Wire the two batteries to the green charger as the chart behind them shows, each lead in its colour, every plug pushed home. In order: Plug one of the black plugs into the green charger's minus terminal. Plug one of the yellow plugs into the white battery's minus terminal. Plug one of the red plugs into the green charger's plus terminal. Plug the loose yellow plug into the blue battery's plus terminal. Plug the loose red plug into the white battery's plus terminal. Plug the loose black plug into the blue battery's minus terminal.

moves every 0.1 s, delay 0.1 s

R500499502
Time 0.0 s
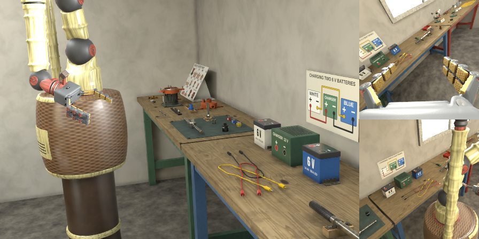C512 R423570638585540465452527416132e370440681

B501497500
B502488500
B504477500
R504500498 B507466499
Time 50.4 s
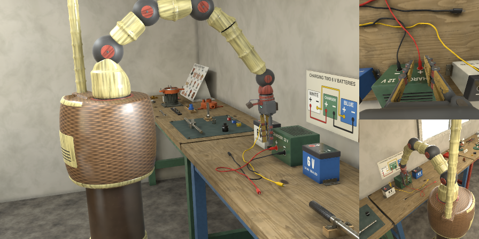C512 R593629726505600500484500599031e520481716

R492468473500516501500
R494475465500517501500
R494484459500517501500
R495490455500516501500
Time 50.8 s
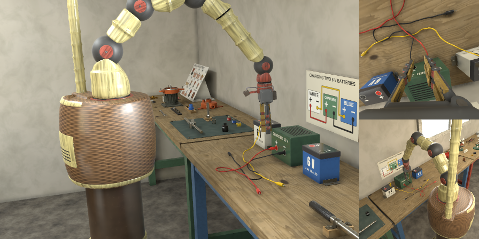C512 R589615715504600500507500600031e514470710

R495496454500516501500
R496499454499517500500
R495502454499517500500
R495504454499516500500
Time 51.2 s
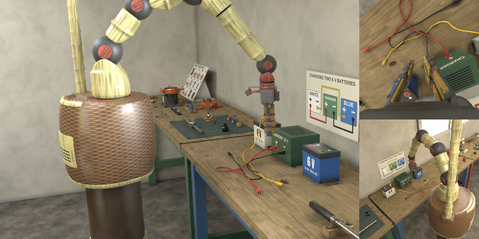C512 R588613694503600499532500595031e513468699

R496507454500516500500
R496509454500516500500
R495512455499517500500
R496514457499517500500
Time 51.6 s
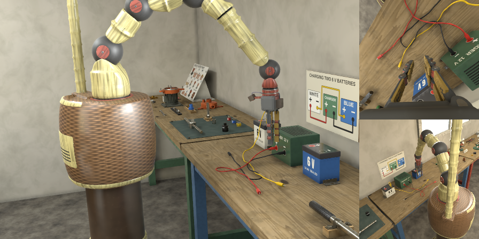C512 R586618671502600499557499582031e514473685

R496519460499516500500
R497523463499516499500
R496526469499515499500
R496526476499514500500
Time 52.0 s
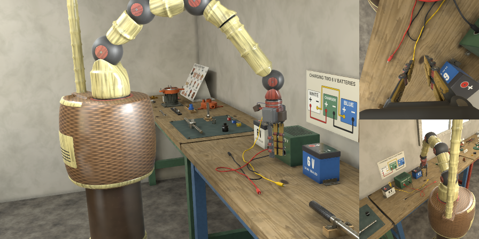C512 R585626656502600498574500568031e516479677

R497522484499511500500
R498515492499507499500
R499507498
R498501500500501500500
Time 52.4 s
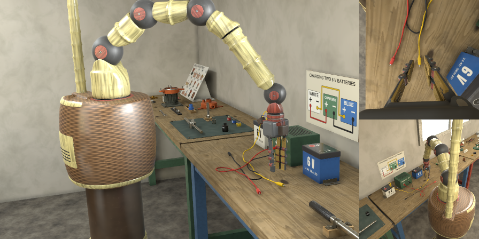C512 R585636648501600497584500555031e518488672

hold
hold
hold
R500503500500500499492
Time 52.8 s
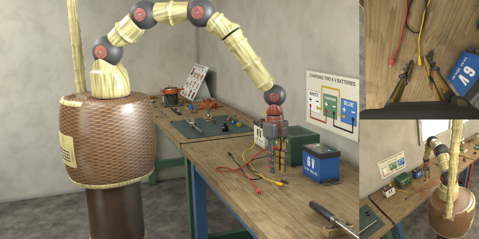C512 R584637648501600498584500554031e518489672

R500509500
R500517500
R501522499499499499500
R500521499
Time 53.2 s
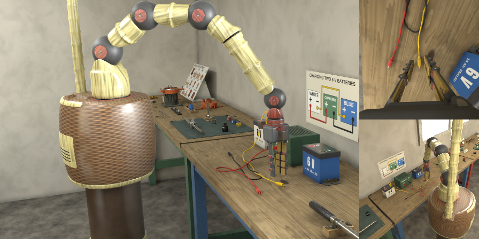C512 R585642648502600498584500554031e519493671

R499516500
R498509501
R498503501
hold
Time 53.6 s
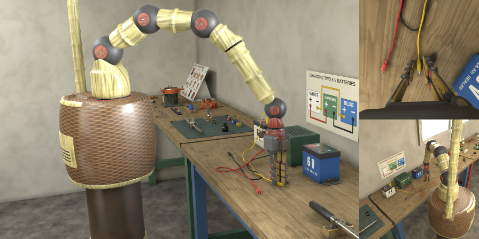C512 R585650647502600497584500554023e520499671

hold
R499498500500500500477
hold
hold
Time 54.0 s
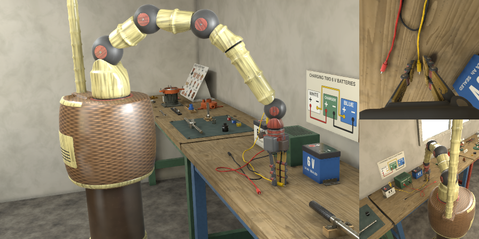C512 R586650647502600497584500554023e521500671

R498498500
hold
hold
hold
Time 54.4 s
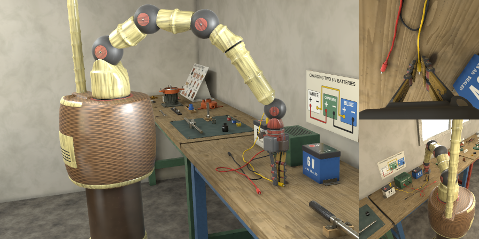C512 R585650647502600497584500554012e520500671

hold
hold
R499495501
R499492501501501500500
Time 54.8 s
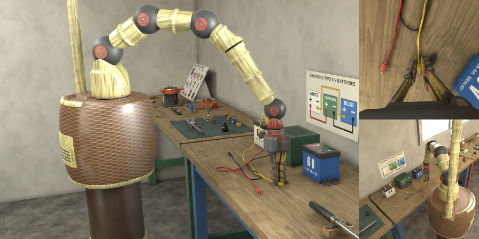C512 R585650647502600497584500554011e520500671

R499487500503502500500
R499482500505503500500
R499478501509505499500
R499477502512507499500
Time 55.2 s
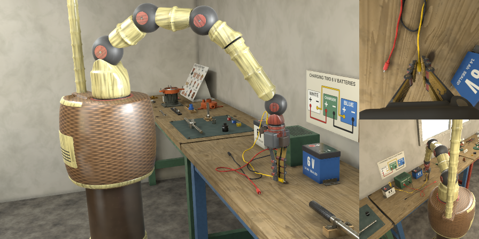C512 R586645647503600502586497551011e519496670

R500477502515508500500
R502477503517509500500
R504478505518510499500
R506478505517510499500
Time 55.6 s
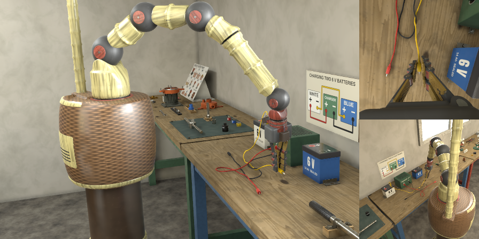C512 R587634649506596527592484536011e516493661

R507478505517510499500
R508479506518510499500
R510480507518509499500
R511481507517509499500
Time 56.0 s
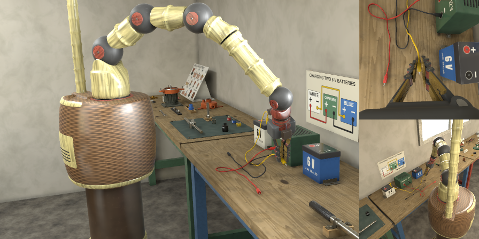C512 R590627651511588546595477520011e514494656

R511483507517510499500
R512483508518510499500
R513483508518510499500
R514484509517510499500
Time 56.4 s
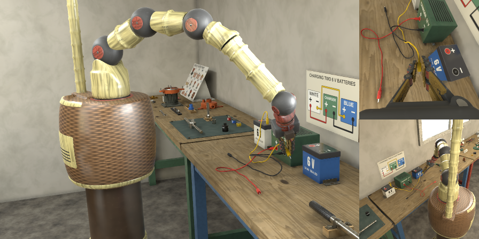C512 R597619654521572566596474498011e513501649

R514486509517510499500
R515486509517510499500
R515487509517510499500
R515487509517510499500
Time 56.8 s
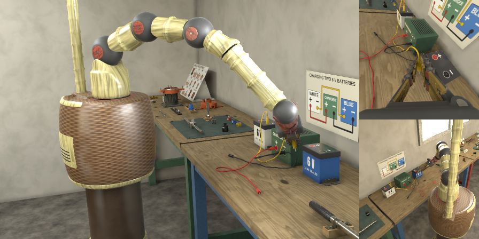C512 R603614657531556577595475480011e513507647

R516488509517510499500
R516489509517510499500
R516491510517510499500
R516492510517510499500
